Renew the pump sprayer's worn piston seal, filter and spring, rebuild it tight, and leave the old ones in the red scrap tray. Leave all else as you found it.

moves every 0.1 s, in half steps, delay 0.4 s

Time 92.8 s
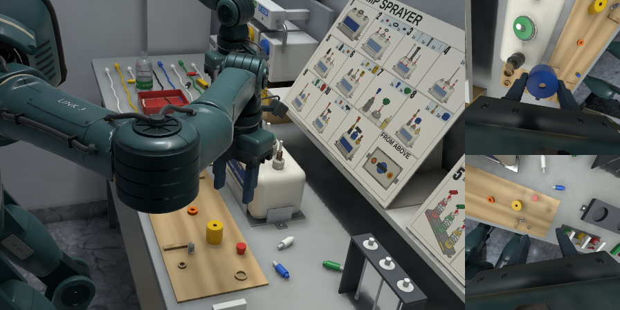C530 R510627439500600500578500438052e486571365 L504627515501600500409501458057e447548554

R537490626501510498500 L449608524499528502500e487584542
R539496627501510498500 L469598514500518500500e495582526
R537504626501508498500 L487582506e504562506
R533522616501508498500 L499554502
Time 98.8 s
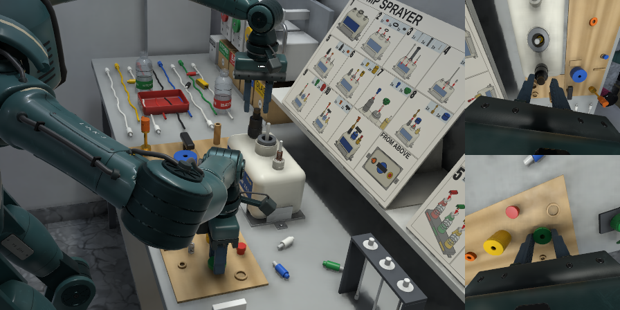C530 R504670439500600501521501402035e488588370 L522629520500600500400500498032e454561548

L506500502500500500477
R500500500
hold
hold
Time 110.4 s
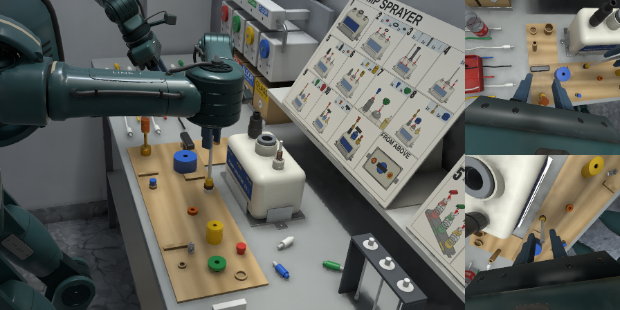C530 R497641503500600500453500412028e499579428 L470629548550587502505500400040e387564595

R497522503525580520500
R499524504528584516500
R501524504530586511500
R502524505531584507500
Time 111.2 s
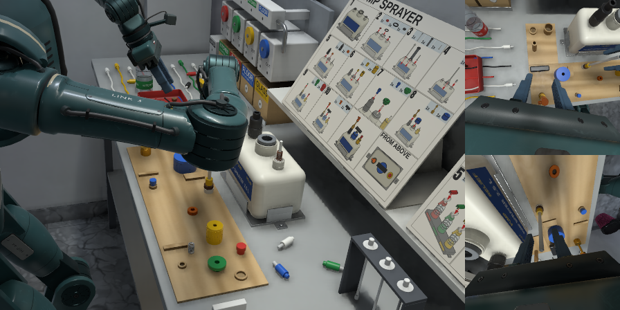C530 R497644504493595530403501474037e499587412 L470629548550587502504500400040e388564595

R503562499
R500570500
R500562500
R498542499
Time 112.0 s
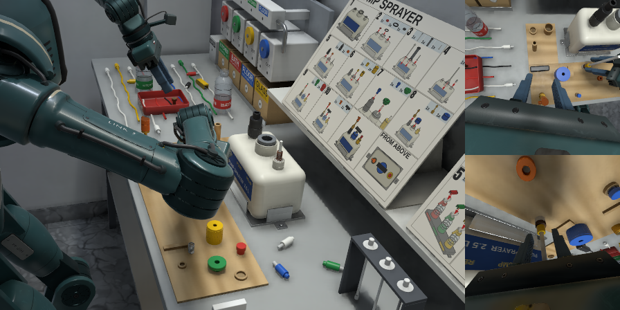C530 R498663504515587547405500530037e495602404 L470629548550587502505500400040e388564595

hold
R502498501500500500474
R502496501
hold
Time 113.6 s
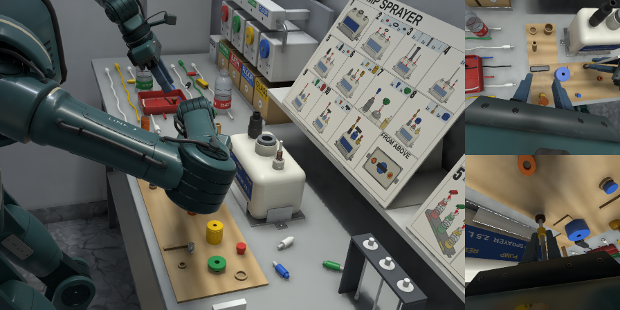C530 R498658504515587547405500530016e496600404 L470629548550587502505500400040e388564595

R503412480e507448479 L511500483500504500500
R508426450500496500500 L526500456500510500500
R513448416502494501500 L545502427500516500500
R517474387501492503500 L560502405500520500500
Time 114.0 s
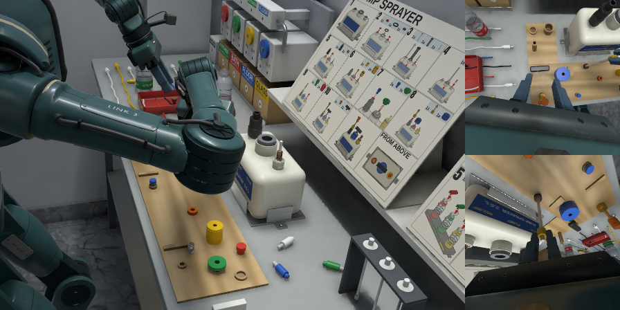C530 R498638504516587547405501530016e498591403 L470629548550587502505500400040e388564595

R516494372499490502500 L568502395500522500500e625474454
R515504369500490500500 L567502392500522500500
R515512369500490500500 L567502392500524500500
R515516369499490502500 L564502393500524500500
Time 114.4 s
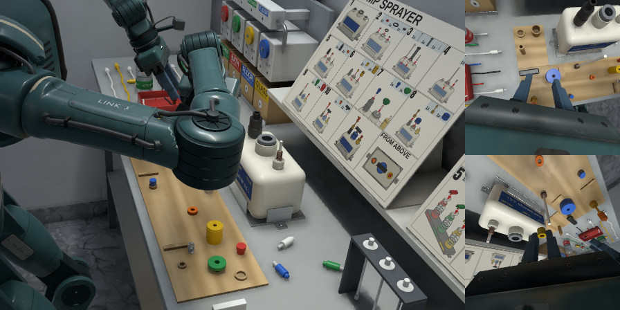C530 R500622491514586548404501527016e498582393 L477630537550587498496500400040e399561593

R517520370497492501500 L555502412500520500500
R516522374498492499500 L541500434499514497500
R513520394500492500500 L524500464499508497500
R510516421500494500500 L509500486
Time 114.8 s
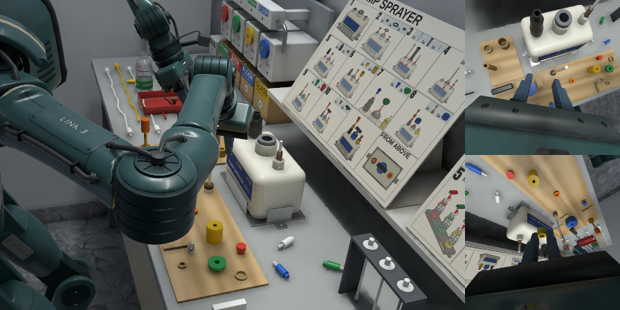C530 R504623463511586550402501520016e486581365 L492630513548587490479500402040e425558581

R506510453
R502504482 L499500502500500500500
hold
hold
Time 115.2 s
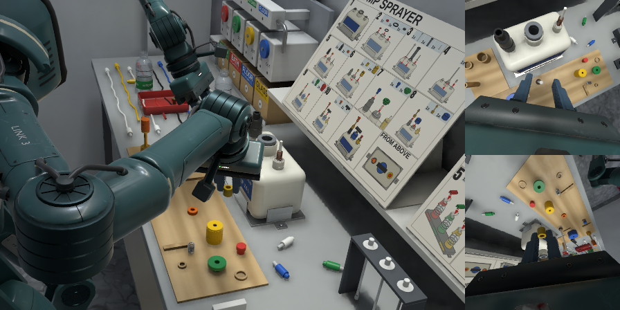C530 R507627438508586550401500515016e467578347 L499631501548587485470500405040e437558571

R500500500500498500500 L501530498
L499564496
L499592497
L500600500
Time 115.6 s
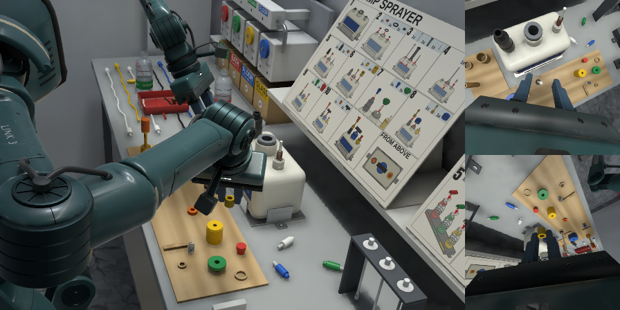C530 R508628434507586550401501514016e463577344 L499631501548587485470500405040e437558571

L500606500
L500604500
L500590500
L498568499
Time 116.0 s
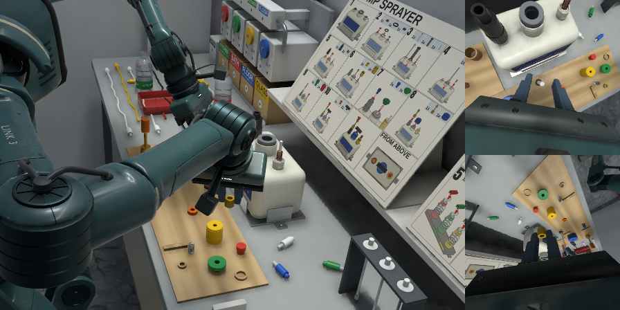C530 R508628434507586550401501513016e463577344 L499645501547587485470500405040e440566570

L497538501
hold
L502500501
hold
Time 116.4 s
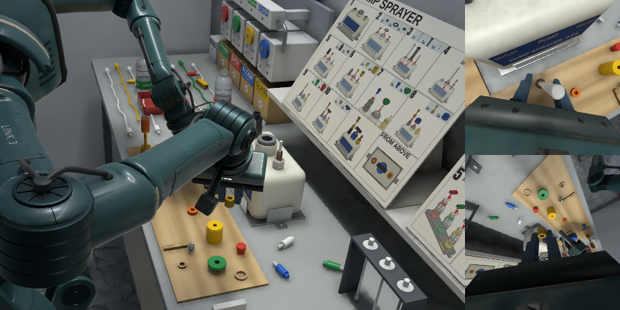C530 R508628434507586550401501513016e463577344 L499664501547587485470500405040e442580567

hold
hold
L499498502500500500475
hold
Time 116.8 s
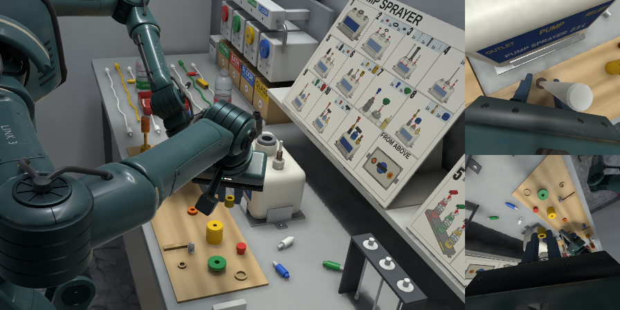C530 R508628434507586550401501513016e463577344 L499669501547587485470500405040e442584567

hold
hold
hold
hold
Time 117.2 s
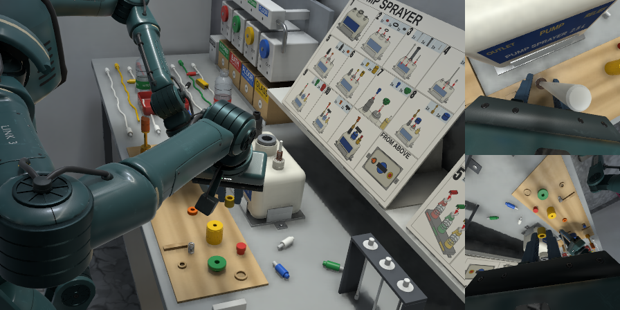C530 R508628434507586550401501513016e463577344 L499669501548587485470500405033e442583567

L500498500
L500484500
L500464500
L500438500
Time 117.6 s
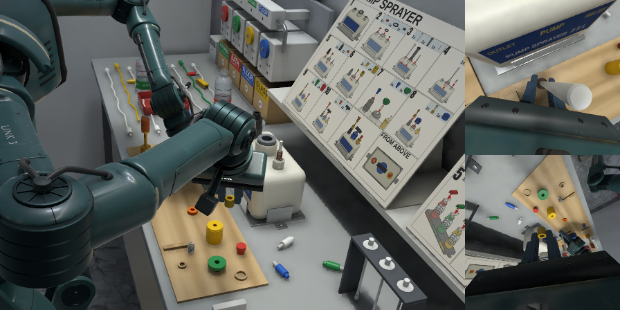C530 R508628434507586550401501513016e463577344 L499669501547587485470500405021e442583567

Re500502500 L500416500e497436509
L500402500
L499398497
L499398497
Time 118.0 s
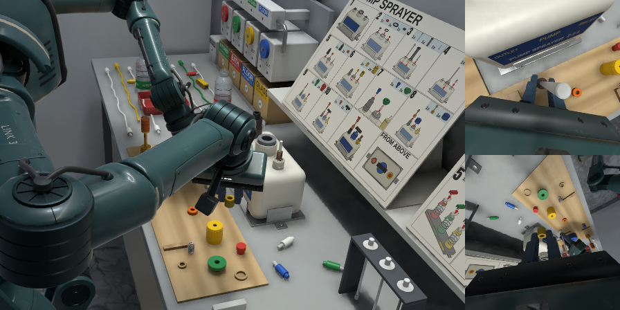C530 R508628434507586550401501513016e463577344 L499663501548587485470500405021e442581567

L499402504
L491418524500494500500
L480438550500488500500
L469458580500482500500
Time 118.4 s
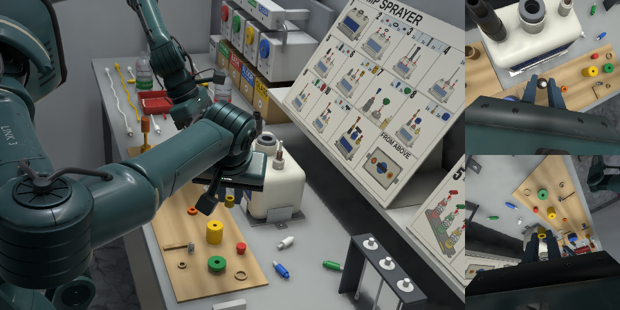C530 R508628434507586550401501513016e463577344 L499642501548587485470500405021e440567570

L461472601499478502500e417484559
L457482612499476502500e406494560
L455490613500476500500e399502555
L455498613500476500500e398512548
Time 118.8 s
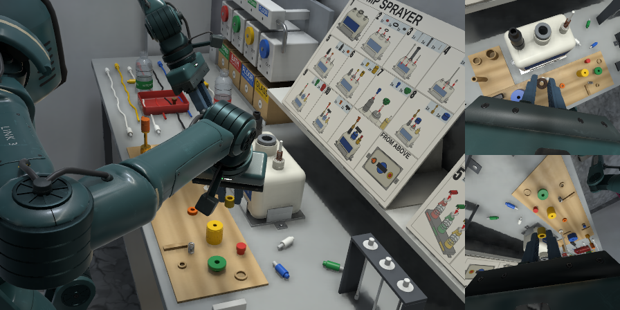C530 R508628434507586550401501513016e463577344 L497627506549587487474500403021e433556574

L455502613502474501500e398522542
L455504613501474503500e399530534
L455508613500476500500e398532523
L455510613500476500500
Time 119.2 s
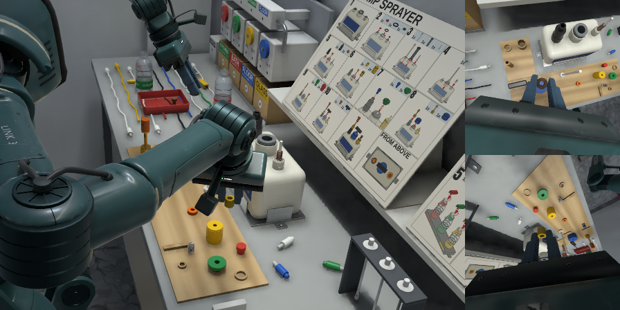C530 R508628434507586550401500513016e463577344 L486622532550586496493500400021e413555587

L456512612500474500500
L456516612502474501500
L456520612502476501500
L456524612499476502500
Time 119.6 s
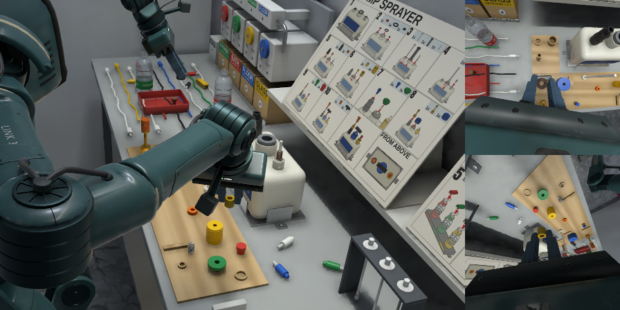C530 R508628434507586550401500513016e463577344 L476623556550586505511499401021e390561594

L456528610500476500500
L457532608500476500500
L458538606500476500500
L460550600500476500500
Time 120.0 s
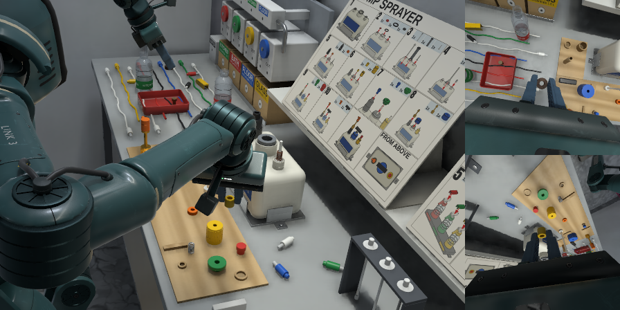C530 R508628434507586550401501513016e463577344 L466627580548587515530500404021e371569594

L463564591502480501500
L475580563502486501500
L488590532
L497582509
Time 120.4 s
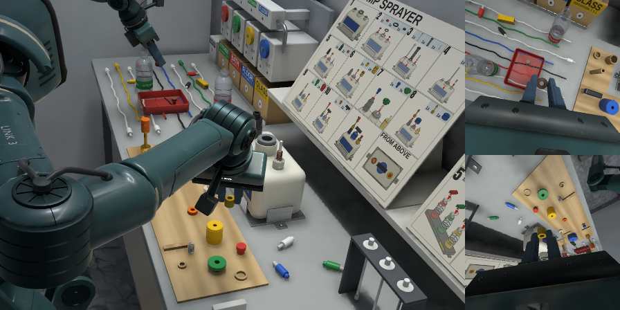C530 R508628434507586550401501513016e463577344 L457635604544587522546499411021e359575592

L500562500
L501532498
hold
L500500500
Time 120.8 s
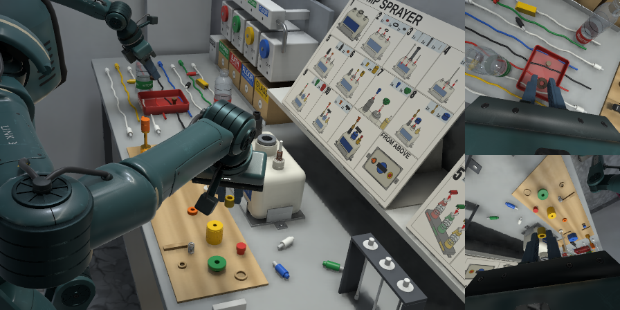C530 R508628434507586550401501513016e463577344 L452652615542587527553500415021e360576592

hold
L500504500
L501528498500498500500
L501552496
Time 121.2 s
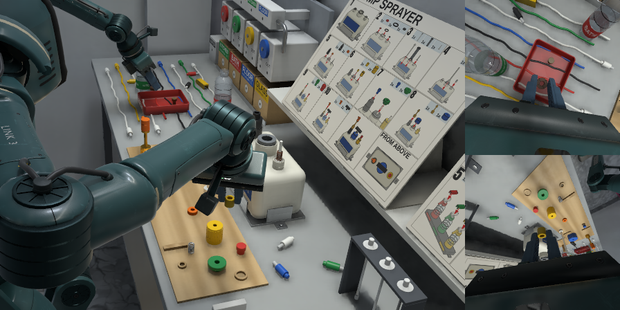C530 R508628434507586550401501513016e463577344 L452658615542587527553500415021e363576593

L503562499e532512505
Re502496501 L500558500e529516502
L500536500
L501512498500500500519
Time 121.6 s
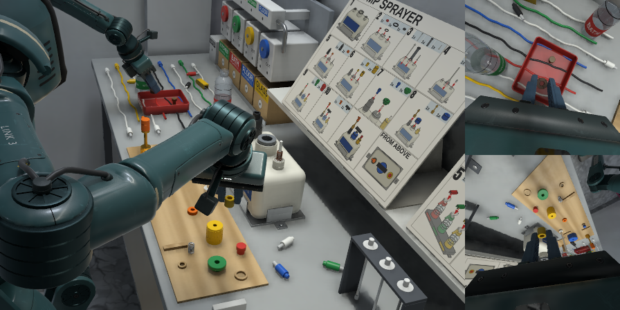C530 R508628434507586550401501513016e463577344 L452662615542587527554500416021e364576593

hold
hold
hold
L500494500
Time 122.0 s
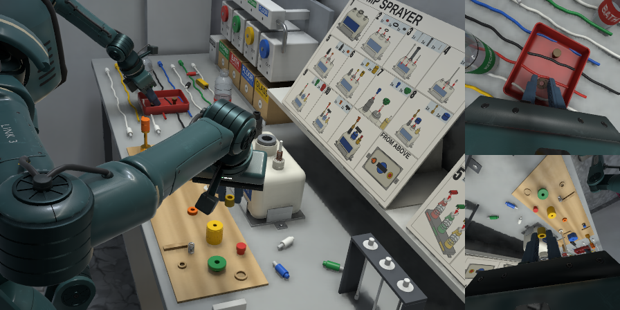C530 R508628434507586550401501513016e463577344 L452672615542587527554500416021e371578594

L500470500
L500438500
L498406499
L499384497
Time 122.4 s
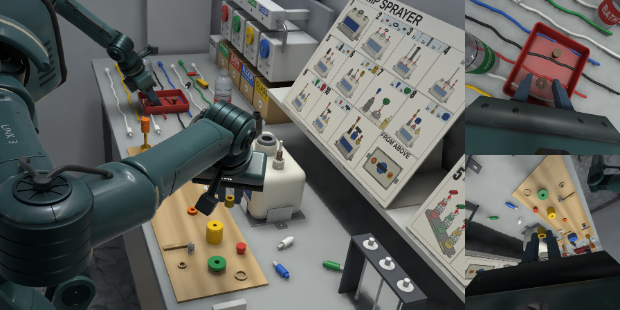C530 R508628434507586550401501513016e463577344 L452672614542587527554500416040e371578594

L503376491500502500500
L508380477500506500500
L516398444500512500500
L526424411500516500500
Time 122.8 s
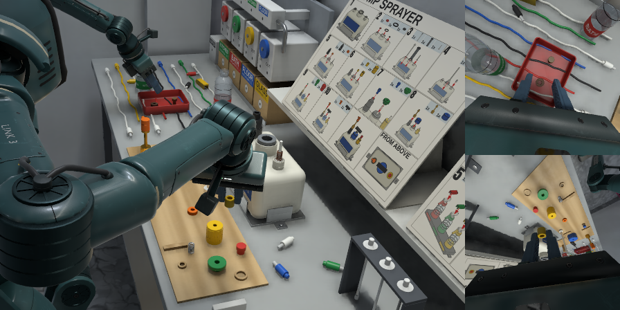C530 R508628434507586550401501513016e463577344 L452657615542587527554500416040e364576593

L533454391500520500500
L536478381500522500500
L536496377500522500500
L536506377499522502500
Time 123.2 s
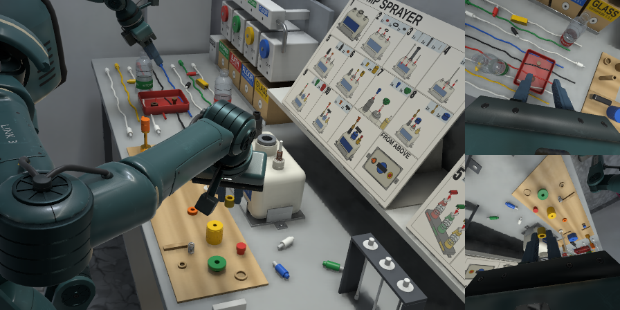C530 R508628434507586550401501513016e463577344 L455633606544586525549500413040e356575591

Re501500498 L536514377500524500500e578486513
L535520379500524500500
L535524381498522499500
L535530379498522499500
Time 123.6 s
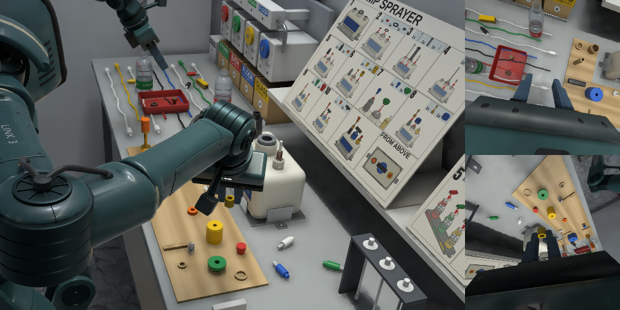C530 R508628434507586550401501513016e463577344 L462629581547587518535501406040e364574593

L535532381500524500500e617500487
L533532380500524500500
L534534383500522500500
L534538383500522500500
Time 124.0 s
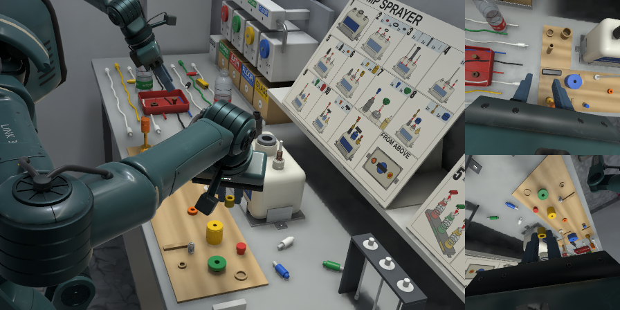C530 R508628434507586550401501513016e463577344 L470633554549587509518500402040e383572595

L534540383500522500500
L532540382498522499500
L531542384498522499500
L533544384500522500500
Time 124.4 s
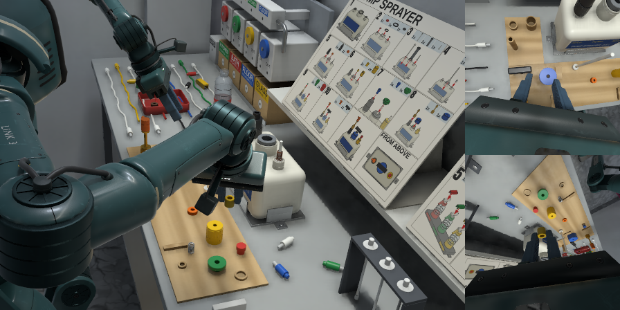C530 R508628434507587550401501513016e463577344 L478641529549587501501501400040e409573591

L533544386500522500500
L530544392500522500500
L522536415501518498500
L517526440499512497500
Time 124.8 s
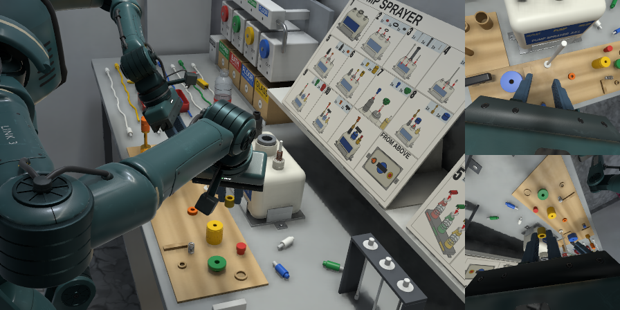C530 R508628434507587550401501513016e463577344 L485650503549587493485500401040e432580578

L509514469498506499500
hold
hold
hold
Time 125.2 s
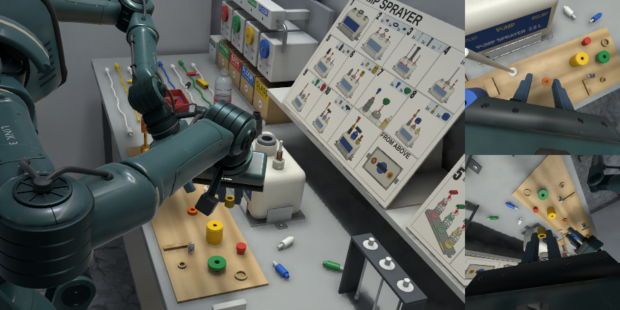C530 R508628434507586550401501513016e463577344 L491658482548587486471501404040e446588561

L498526499
L496552499
L496562499
L497554501500500500476
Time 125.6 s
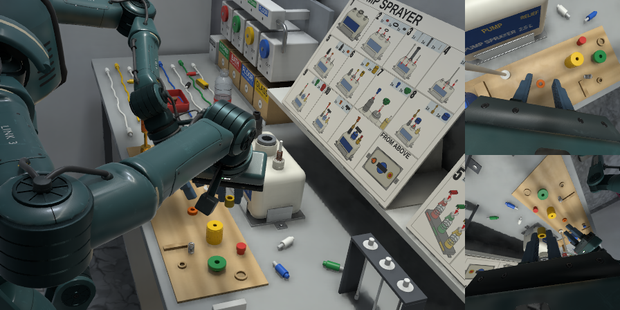C530 R508628434507586550401501513016e463577344 L492659480548587485470500405040e448589558

L497532501
hold
L500500500
hold
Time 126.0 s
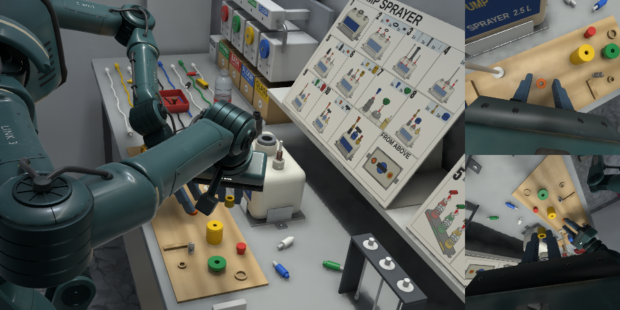C530 R508628434507586550401501513016e463577344 L491670479547587485470500405040e447595556

hold
L500494500
L500470500
L501440503
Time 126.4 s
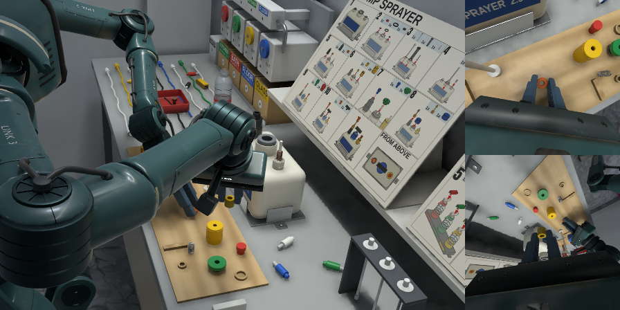C530 R508628434507586550401501513016e463577344 L491672480547587485470500405020e447597556

L502408513502502501500
L502388524502506501500
L505382540500510500500
L507386556499512502500
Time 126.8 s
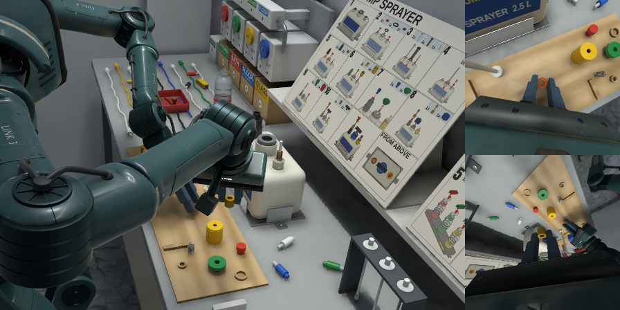C530 R508628434507586550401501513016e463577344 L491668480548587485470500405020e447596556

L509400569499516502500
L509420576499518502500
L509460565500514500500
L507496545500510500500
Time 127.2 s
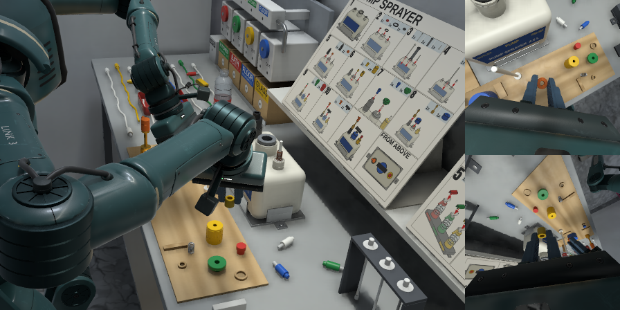C530 R508628434507586550401501513016e463577344 L492644486547587483465500406020e445580564

L505508523
L501504509
hold
hold
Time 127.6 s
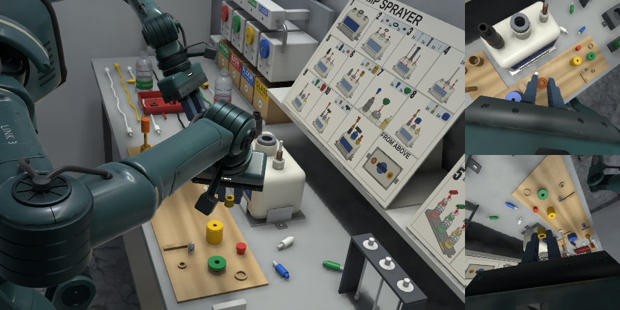C530 R508628434507586550401501513016e463577344 L493631501545587478455500411020e433569577

hold
L505502498
L510502497
L510502495
